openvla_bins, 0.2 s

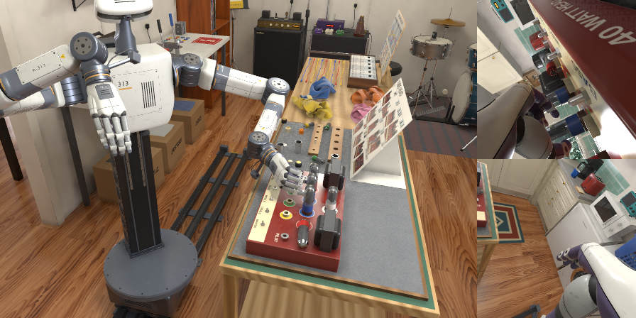R -295 -50 954, -2 86 51, 50 45 -74, 96, tips 15 -12 123, 21 106 124, 4 106 125, -13 107 122, -28 104 102. L 213 88 1180, 93 37 -8, 26 -48 84, 23, tips 15 -21 124, 15 -74 126, 6 -43 74, -10 -40 66, -21 -39 60. Base. Camera 788, 2 -86 -51

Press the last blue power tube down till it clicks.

128 128 128 128 128 128 255 128 128 128 128 128 128 128 128 128 128 128 128 128 128 128 128 108 117 128 128 128 61 128 128 128 128 128 128 128 128 128 128 128 128 128 128 128 128 128 128
